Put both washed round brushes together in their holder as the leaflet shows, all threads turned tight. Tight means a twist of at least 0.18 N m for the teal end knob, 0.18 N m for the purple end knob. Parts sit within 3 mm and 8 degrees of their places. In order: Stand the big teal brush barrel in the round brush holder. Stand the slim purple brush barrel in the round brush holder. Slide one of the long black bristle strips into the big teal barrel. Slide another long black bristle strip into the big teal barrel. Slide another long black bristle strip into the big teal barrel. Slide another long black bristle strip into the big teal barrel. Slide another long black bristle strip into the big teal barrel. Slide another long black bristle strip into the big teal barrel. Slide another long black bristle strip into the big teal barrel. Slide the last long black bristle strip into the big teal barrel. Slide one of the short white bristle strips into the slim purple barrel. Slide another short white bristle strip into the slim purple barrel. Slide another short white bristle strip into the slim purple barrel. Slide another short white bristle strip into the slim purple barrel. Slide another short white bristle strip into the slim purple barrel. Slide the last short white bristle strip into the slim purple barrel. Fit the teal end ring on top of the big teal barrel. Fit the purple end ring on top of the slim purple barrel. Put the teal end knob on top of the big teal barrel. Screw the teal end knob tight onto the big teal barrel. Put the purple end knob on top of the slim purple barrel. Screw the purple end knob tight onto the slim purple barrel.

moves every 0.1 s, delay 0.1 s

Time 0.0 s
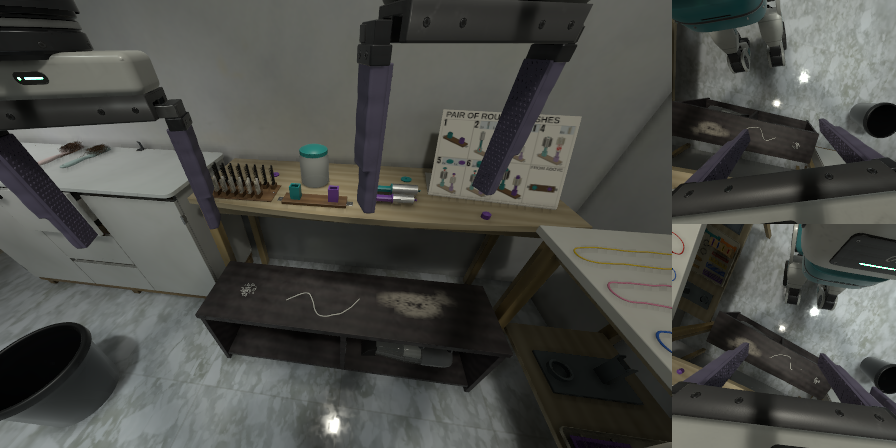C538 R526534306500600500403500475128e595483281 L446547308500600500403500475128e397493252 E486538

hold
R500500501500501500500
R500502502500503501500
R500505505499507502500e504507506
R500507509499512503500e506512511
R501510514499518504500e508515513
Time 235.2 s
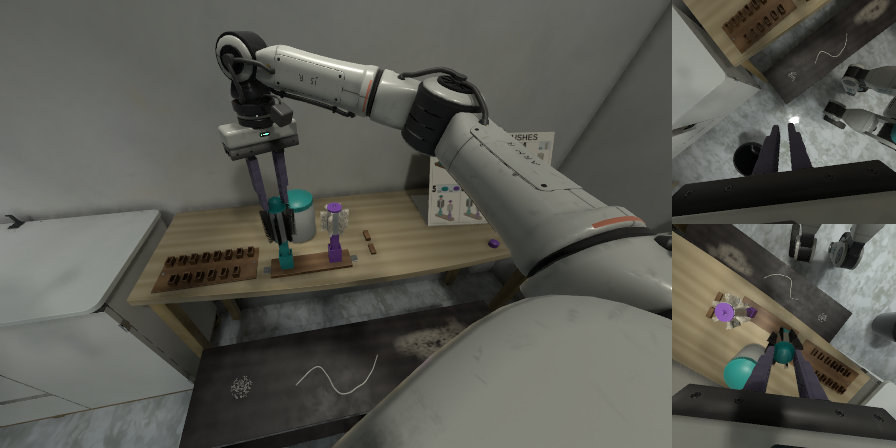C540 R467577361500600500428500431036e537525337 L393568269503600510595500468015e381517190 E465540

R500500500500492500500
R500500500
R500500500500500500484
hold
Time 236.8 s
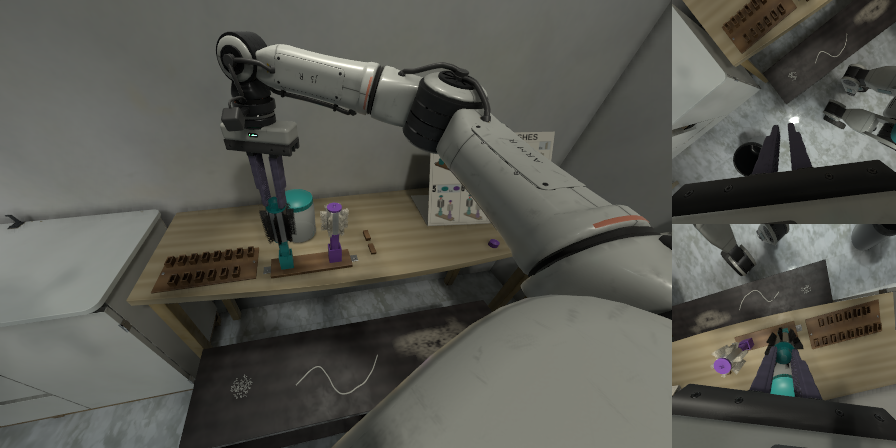C540 R467577360500600500409500542026e537523337 L393568269503600510595500468015e381517190 E465540

R500500500500551500500
R500500500500550500500
R500500500500550500500
R500500500500550500500
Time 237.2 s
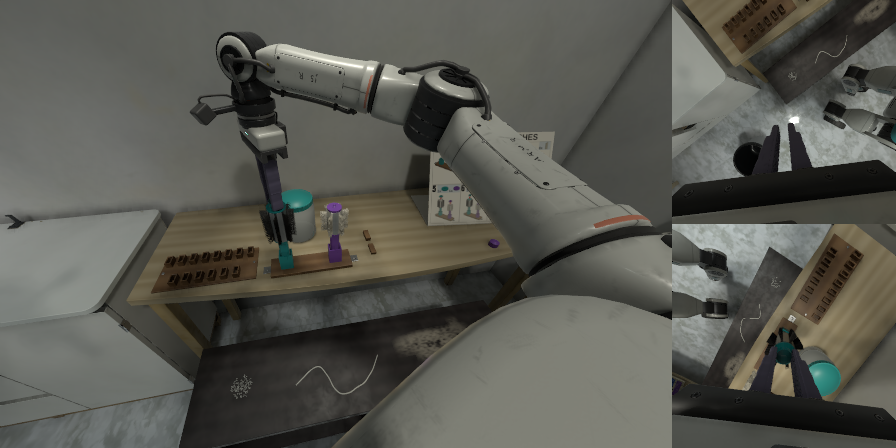C540 R467577360500600500464500593026e537522337 L393568269503600510595500468015e381517190 E465540

R500500500500550500500e501493498
R500500500500550500500
R500500500500551500500
R500500500500551500500
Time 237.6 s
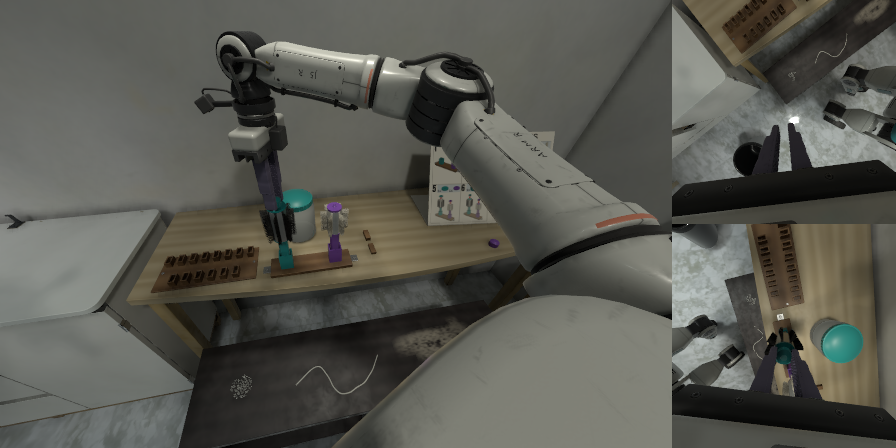C540 R467577361500600500538500592026e537520336 L393568269503600510595500468015e381517190 E465540

R500500500500550500500
R500500500500550500500
R500500500500550500500
R500500500500550500500
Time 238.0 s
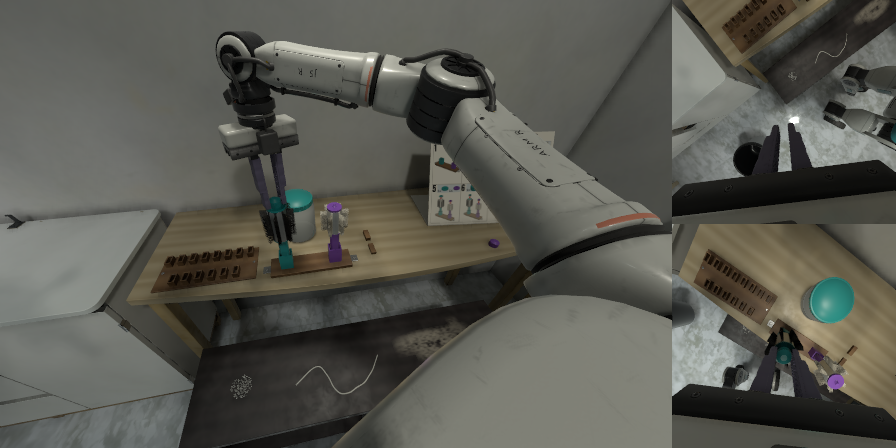C540 R467577361500600500591500541026e537519336 L393568269503600510595500468015e381517190 E465540

R500500500500550500500
R500500500500550500500
R500500500500550500500
R500500500500551500500
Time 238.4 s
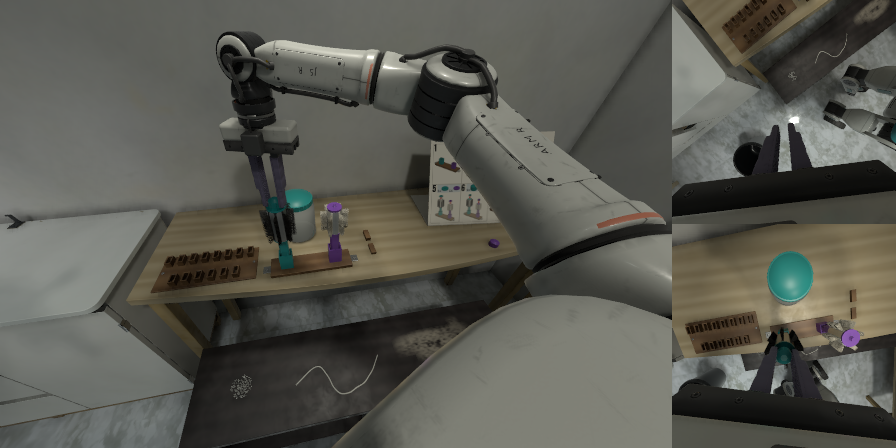C540 R467577361500600500594500467026e537518336 L393568269503600510595500468015e381517190 E465540

R500500500500551500500
R500500500500550500500
R500500500500549500500e501493498
R500500500500546500500
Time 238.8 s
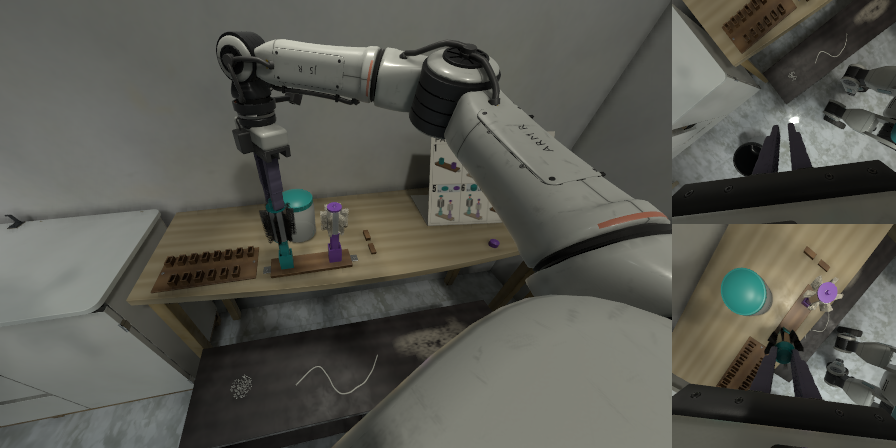C540 R467577361500600500546500411026e537516335 L393568269503600510595500468015e381517190 E465540

R500500500500540500500
R500500500500524500500
hold
hold
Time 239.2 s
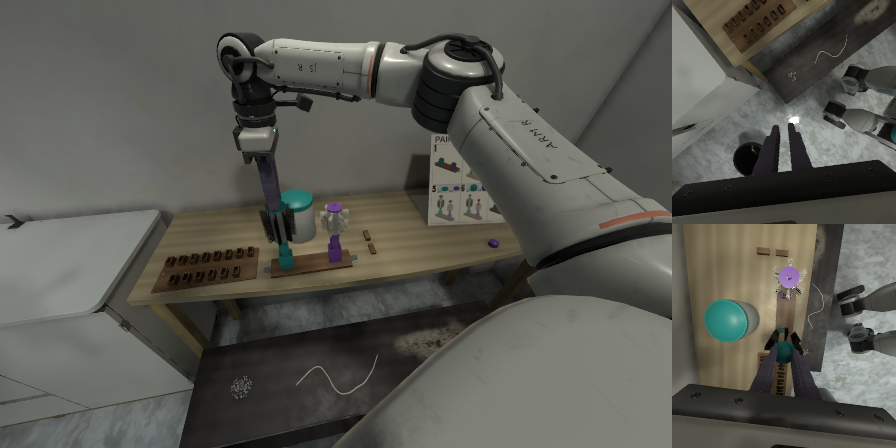C540 R467577361500600500509500400026e537515335 L393568269503600509595500468015e381517190 E465540

hold
R500500500500500500510
hold
hold
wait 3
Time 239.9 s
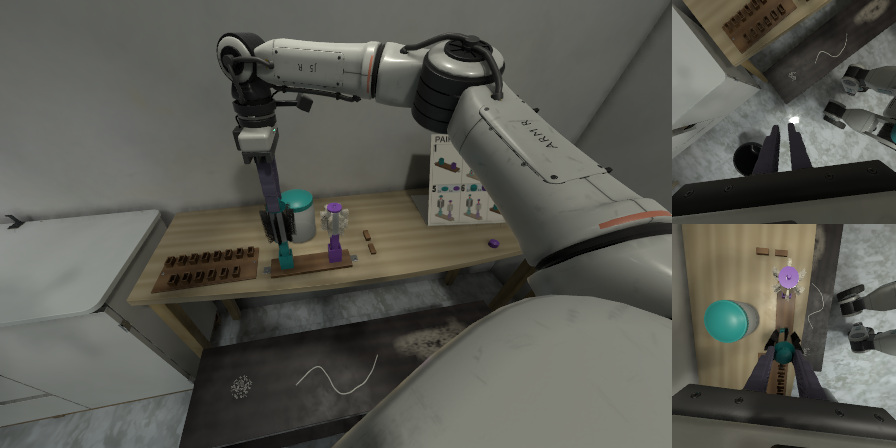C540 R467577361500600500509500400036e537515335 L393568269503600510595500468015e381517190 E465540

R500500500500492500500
R500500500500477500500
R500500500500464500500
R500500500501455500500
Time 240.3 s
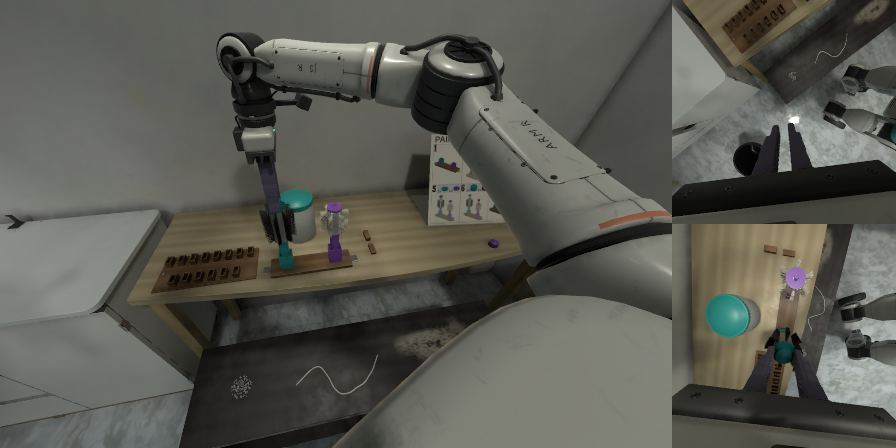C540 R467577361500600500532500405036e537516335 L393568269503600510595500468015e381517190 E465540

R500500500501450500500
R500500500500449500500
R500500500500449500500
R500500500500449500500
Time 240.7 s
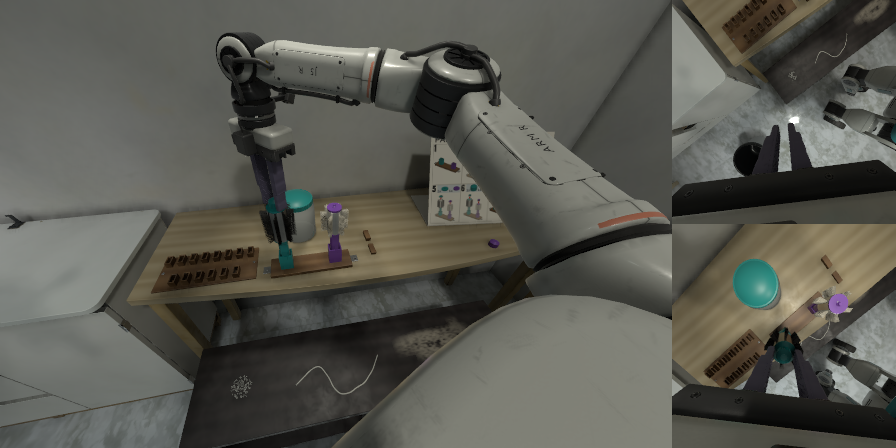C540 R467577361500600500588500452036e538518336 L393568269503600510595500468015e381517190 E465540

R500500500500448500500
R500501501500448500500
R500500500500449500500
R500500500500449500500
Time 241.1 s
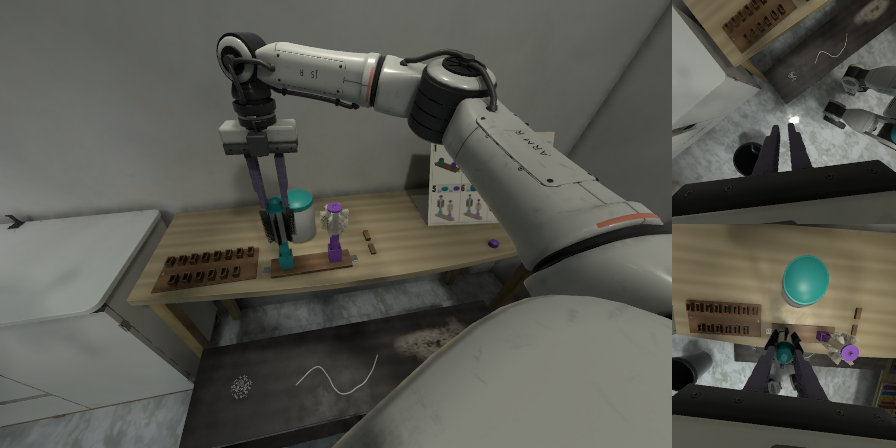C540 R467577361500600500596500528036e538520336 L393568269503600510595500468015e381517190 E465540

R500500500500449500500
R500500500500449500500e500500500
R500500500501448500500
R500500500501448500500
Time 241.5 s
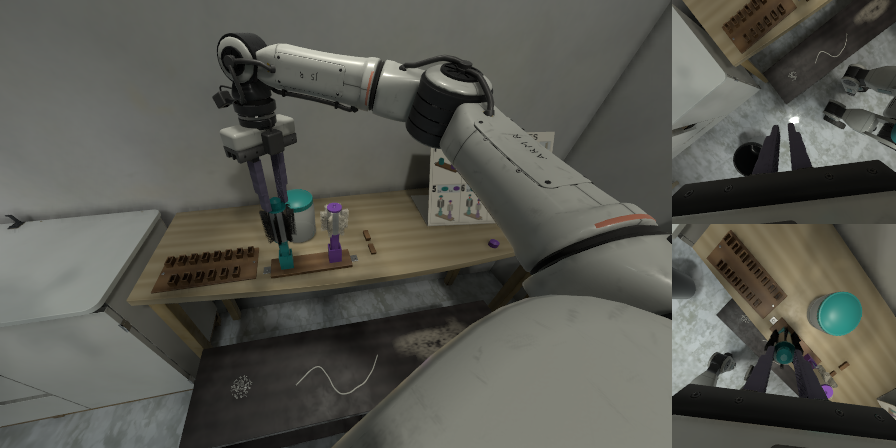C540 R467577361500600500549500587036e538521336 L393568269503600510595500468015e381517190 E465540

R500500500500449500500
R500500500500449500500
R500500500500449500500
R500500500500448499500
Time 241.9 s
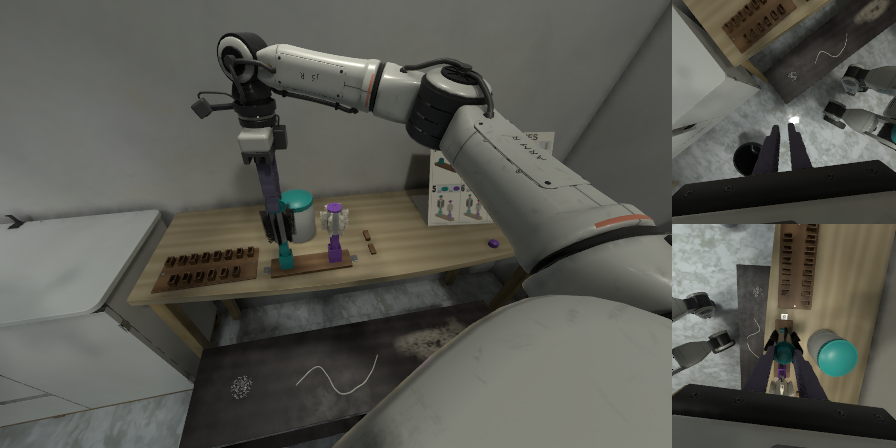C540 R467577360499600500473499596036e538522337 L393568269503600510595500468015e381517190 E465540

R500500500500448499500
R499500500500449500500
R500500500500449500500
R501500500500449500500
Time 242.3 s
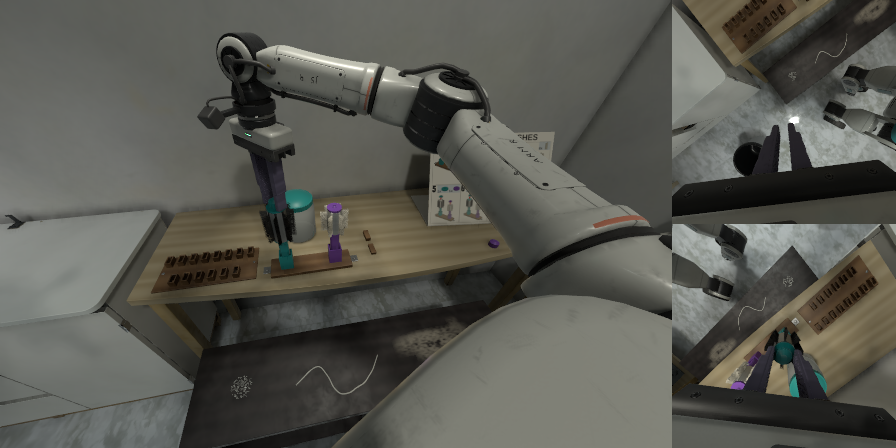C540 R467577361500600500413499550036e537524337 L393568269503600510595500468015e381517190 E465540

R500500500500449500500
R500500500500448499500
R500501500500451499500e499499499
R500500500500455500500
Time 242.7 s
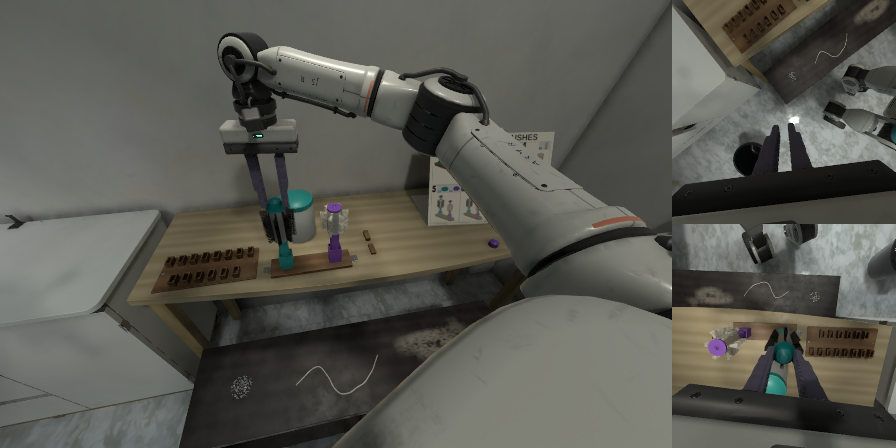C540 R467577361500600500403500475036e537524337 L393568269503600510595500468015e381517190 E465540

R500499500500467500500
R500500500500485500500
hold
hold
